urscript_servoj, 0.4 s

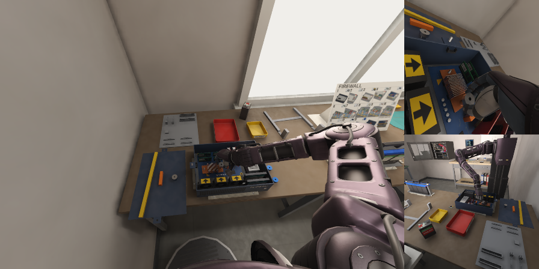R joints 79 57 -123 112 20 -33 74, 445 -183 60, -1 0 -100, 91 42 -1, 17, tips 11 24 104, 21 54 105, 5 54 105, -8 34 53, -18 33 48. Torso joints 762. Base. Head -12 48. Camera 128 -20 661, 65 -14 -74, -21 -98 0
servoj([1.3840, 0.9896, -2.1542, 1.9479, 0.3486, -0.5720, 1.2935])
rq_move(200)
set_thumb([0.011, 0.024, 0.104])
set_index([0.021, 0.054, 0.105])
set_middle([0.005, 0.054, 0.105])
set_ring([-0.008, 0.034, 0.053])
set_little([-0.018, 0.033, 0.048])
set_torso([0.762])
set_base([0.000, 0.000, 0.0000])
set_head([-0.2105, 0.8366])

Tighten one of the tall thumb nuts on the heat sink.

servoj([1.1772, 0.8411, -1.8942, 2.0211, 0.3805, -1.3663, 1.9726])
rq_move(246)
set_thumb([0.015, 0.040, 0.099])
set_index([0.019, 0.045, 0.103])
set_middle([0.004, 0.047, 0.102])
set_ring([-0.008, 0.034, 0.051])
set_little([-0.018, 0.033, 0.046])
set_torso([0.761])
set_base([0.000, 0.000, -0.0004])
